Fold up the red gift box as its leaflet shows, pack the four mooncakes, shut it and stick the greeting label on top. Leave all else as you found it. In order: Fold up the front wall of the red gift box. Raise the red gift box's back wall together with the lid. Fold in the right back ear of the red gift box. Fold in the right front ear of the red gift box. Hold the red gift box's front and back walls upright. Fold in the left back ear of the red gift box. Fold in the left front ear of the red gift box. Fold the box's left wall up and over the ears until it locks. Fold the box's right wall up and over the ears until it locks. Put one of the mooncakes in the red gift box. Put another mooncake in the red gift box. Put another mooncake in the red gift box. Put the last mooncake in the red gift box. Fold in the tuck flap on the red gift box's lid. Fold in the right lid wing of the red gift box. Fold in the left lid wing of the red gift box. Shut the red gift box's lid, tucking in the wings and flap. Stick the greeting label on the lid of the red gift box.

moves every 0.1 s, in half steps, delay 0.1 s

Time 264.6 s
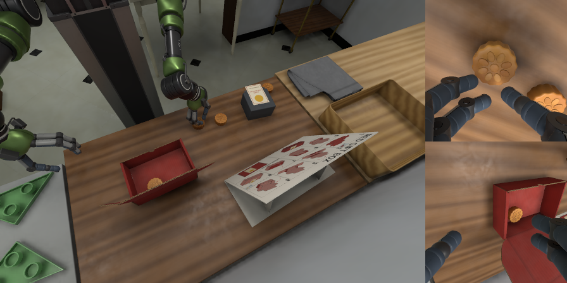C562 R393629306550586504575454548077t500452645i512547646m488546647e360575396 L490668368512599489568500573016t500513646i512473646m488489647e463577440

Lt500495500i500505500m500505500
Lt500495500i500505500m500505500
Lt500495500i500505500
Lt500497500i500505500
L501496502t500510500i500505500m500489500
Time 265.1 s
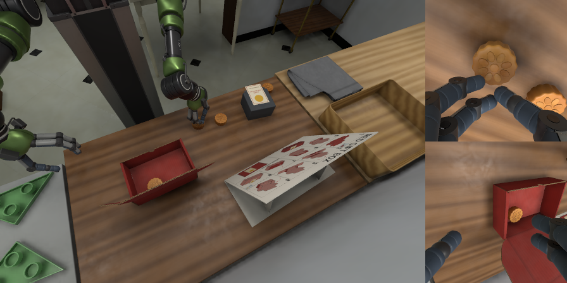C562 R393629306550586504575454548077t500452645i512547646m488546647e360575396 L490668368512599489568500573002t500506646i512480646m488495647e463577440

L501488502t500518500i500495500m500481500
L501482502t500525500i500485500m500478500
L498484501t500527500i500477500m500474500
L498490501t500528500i500474500m500471500
Lt500524500i500476500m500474500
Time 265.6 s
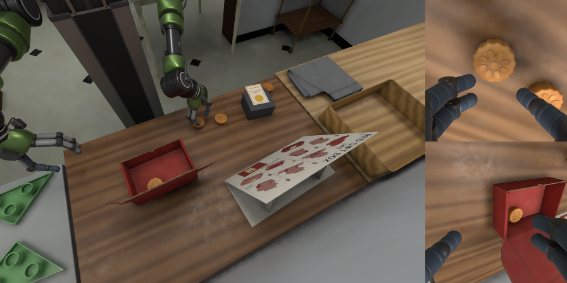C562 R393629306550586504575454548077t500452645i512547646m488546647e360575396 L490665368512599489568500573052t500536646i512465647m488468647e463577441

L500498500t500515499m500483499
hold
hold
hold
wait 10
L489500497
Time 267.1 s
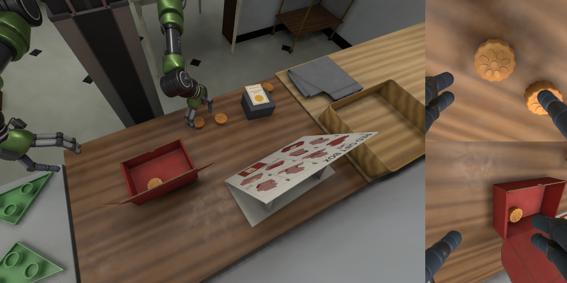C562 R393629306550586504575454548077t500452645i512547646m488546647e360575396 L490665368512599489568500573092t500555645i512446647m488446646e463577441

L482500496
L481500495
L487500498
hold
hold
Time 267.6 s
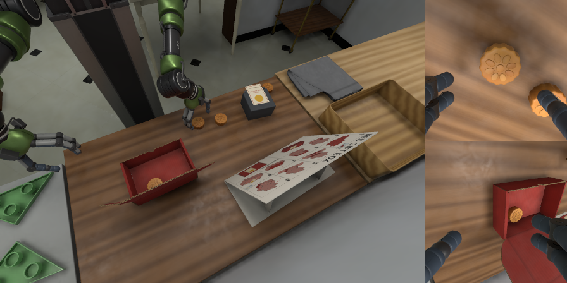C562 R393629306550586504575454548077t500452645i512547646m488546647e360575396 L488665367512599489568500573092t500555645i512446647m488446646e465577440

hold
L500518500t500495500i500504500m500505500
L500536500
L500550500t500494500i500504500m500506500
L499556498t500494500i500504500m500506500
L499556498t500494500i500505500m500505500
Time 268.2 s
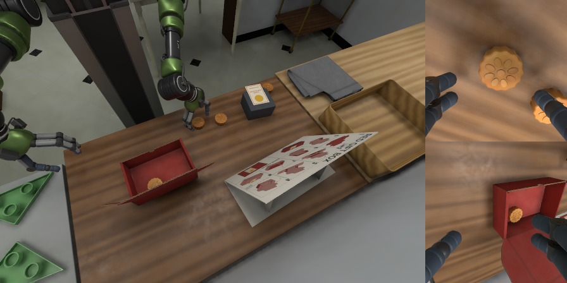C562 R393629306550586504575454548077t500452645i512547646m488546647e360575396 L488669367512599489568500573083t500550645i512449647m488451646e465578439

L500554500t500495500m500505500
L500538500t500495500i500505500m500505500
Lt500495500i500505500m500505500
L499508503t500495500i500505500m500505500
Lt500495500i500506500m500505500
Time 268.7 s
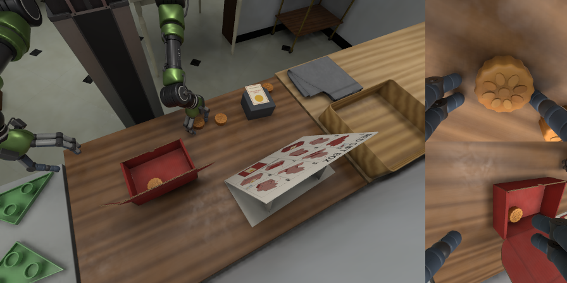C562 R393629306550586504575454548077t500452645i512547646m488546647e360575396 L488678367511599488569501573068t500542645i512455646m488458646e465579435

Lt500495500m500505500
Lt500495500m500505500
Lt500495500m500505500
Lt500495500i500506501m500505500
Lt500495500m500505500
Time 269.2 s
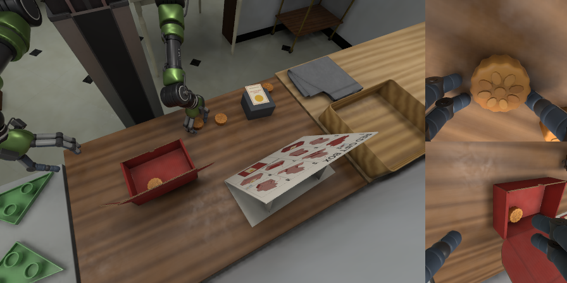C562 R393629306550586504575454548077t500452645i512547646m488546647e360575396 L488678367511599488568501573059t500536645i512455646m488465646e465579435

Lt500495500i500501501m500505500
Lt500495500m500505500
Lt500495500m500505500
Lt500495500m500505500
L499504503t500495500m500505500
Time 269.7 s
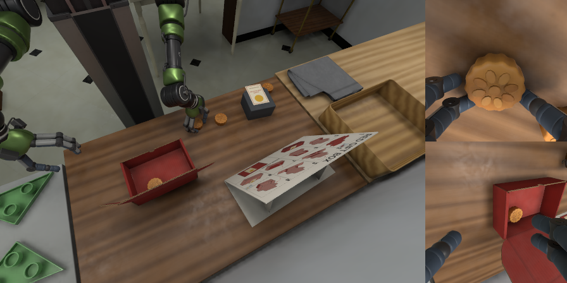C562 R393629306550586504575454548077t500452645i512547646m488546647e360575396 L488678367511599488568501573050t500531645i512455646m488473646e465579435

L499492503t500499500m500501500
L499478503t500495499i500506501m500503499
L501464502t500491497i500509500m500507498
L501454502t500487496i500511499m500510497
L500450500t500489497i500509499m500509498
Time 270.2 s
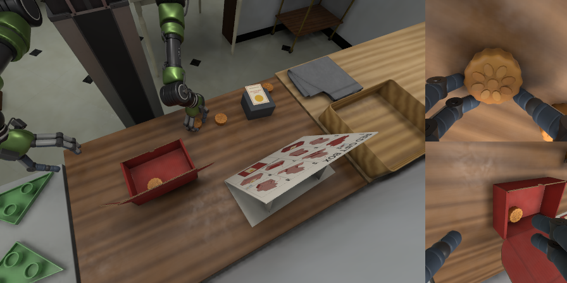C562 R393629306550586504575454548077t500452645i512547646m488546647e360575396 L488676367511599489568500573040t500525645i512459647m488477646e465579436

L500452500i500509499m500507499
L500466500t500495500m500505500
Lt500495500i500506500m500505500
L500492500t500503504i500504501m500500503
Lt500502503i500503501m500500502
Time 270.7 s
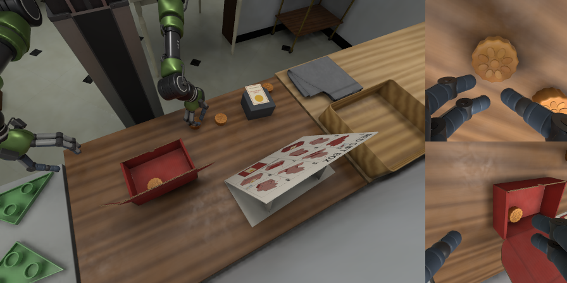C562 R393629306550586504575454548077t500452645i512547646m488546647e360575396 L488668367512599489568500573017t500513642i512471646m488488644e465578439

Lt500501503i500504501m500501502
Lt500497500i500504500m500504500
Lt500496500i500505500m500505500
Lt500495500i500505500m500505500
Lt500496500i500505500m500505500
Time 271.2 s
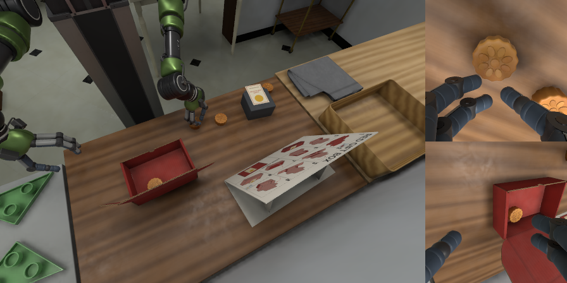C562 R393629306550586504575454548077t500452645i512547646m488546647e360575396 L488667367512599489568500573012t500513645i512476647m488490647e465578439

L497498506t500496500i500505500m500504500
L491494517499502498500t500495500i500505500m500503500
L489492520i500505500
L491492517i500505500
Li500505500
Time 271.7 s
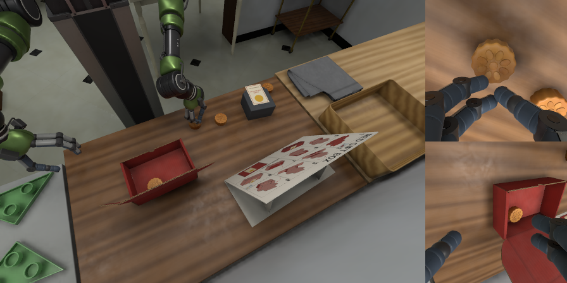C562 R393629306550586504575454548077t500452645i512547646m488546647e360575396 L487667369512599488569500572000t500506645i512484647m488495647e465577441

Li500505500
Li500505500
Li500505500
Li500505500
L498494501t500510500i500495500m500491500
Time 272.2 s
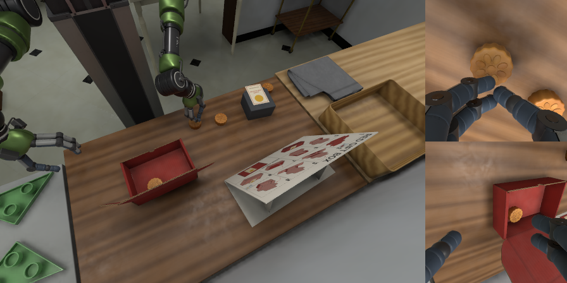C562 R393629306550586504575454548077t500452645i512547646m488546647e360575396 L486666370512599488569500572000t500506646i512491647m488495647e466577442

L499486503t500518500i500485500m500485499
L499482503t500524500i500477500m500476500
Lt500526500i500474500m500472500
L500492500t500527500i500472500m500471500
Lt500525500i500474500m500474500
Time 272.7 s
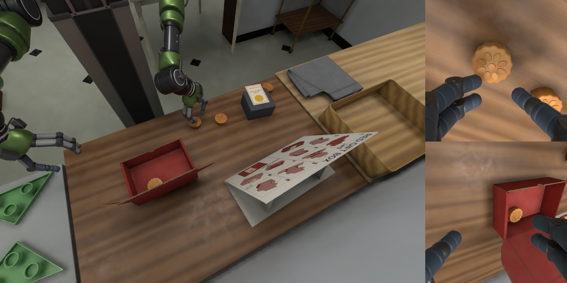C562 R393629306550586504575454548077t500452645i512547646m488546647e360575396 L486664370512599488569500572041t500530646i512472647m488472647e466576443

L500498500
Li500491499
hold
hold
hold
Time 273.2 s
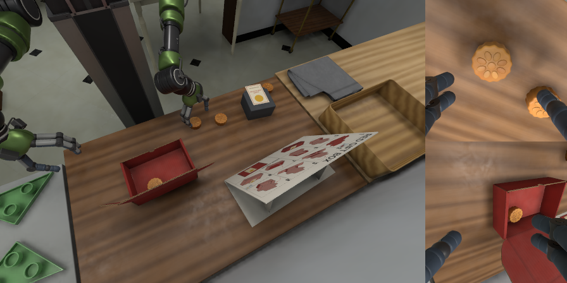C562 R393629306550586504575454548077t500452645i512547646m488546647e360575396 L486664370512599488569500572092t500555646i512446647m488447647e466576443

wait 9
L485500502
L473500501
L473500501
hold
hold
hold
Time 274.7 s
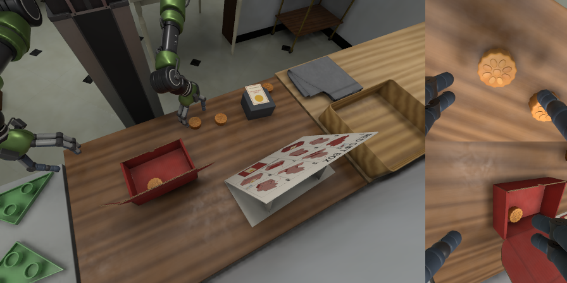C562 R393629306550586504575454548077t500452645i512547646m488546647e360575396 L483664370513598488569500572092t500555646i512446647m488447647e468576443

hold
L498518501t500497500i500504500m500503500
L498536501i500505500
L498552501t500496499i500505500m500504499
L500556500t500496499i500505500m500504499
L500556500t500496500i500505500m500504500
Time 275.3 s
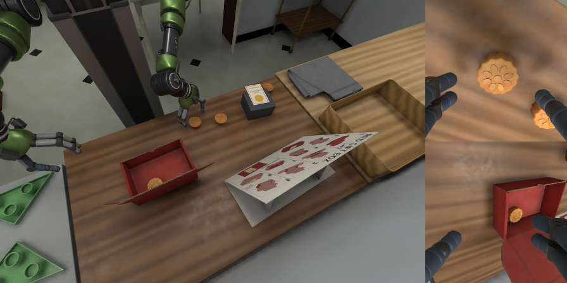C562 R393629306550586504575454548077t500452645i512547646m488546647e360575396 L483668370512599488569500572085t500552646i512450646m488450647e468577442

L500552500t500494500i500505500m500506500
L498538501t500494500i500505500
L500522500t500495500i500505500m500505500
Lt500495500i500505500m500505500
Lt500495500i500505500m500505500
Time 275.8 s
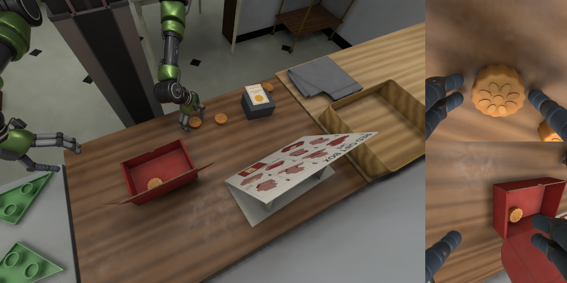C562 R393629306550586504575454548077t500452645i512547646m488546647e360575396 L483677370512599488569500572070t500544645i512457646m488457646e468578437

Lt500495500i500505500m500505500
Lt500495500i500505500m500505500
Lt500495500i500505500m500505500
Lt500495500i500505500m500505500
Lt500495500i500505500m500505500
